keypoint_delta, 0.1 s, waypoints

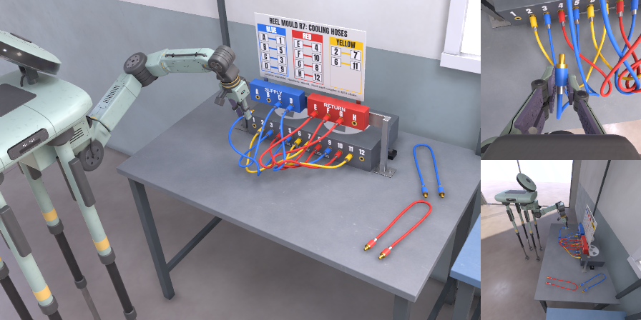R -91 977 1565, 20 96 20, 70 0 -71, 16. Base. Camera 1210, -7 60 80, 99 11 0

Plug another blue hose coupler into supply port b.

R536511561501500495484500522 B500499500
